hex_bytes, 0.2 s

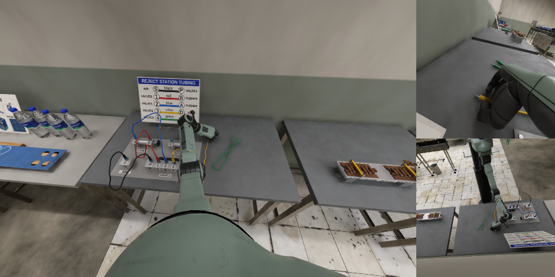R 12 732 694, 10 91 39, 98 -1 -21, 11, tips 22 35 128, 23 78 130, 8 52 89, -14 48 80. Base. Head -15 48. Camera 737, 0 74 67, 100 0 0

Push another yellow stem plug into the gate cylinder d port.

7E67FD84C800800800E78800800800800800800800800800800800800800800800800800
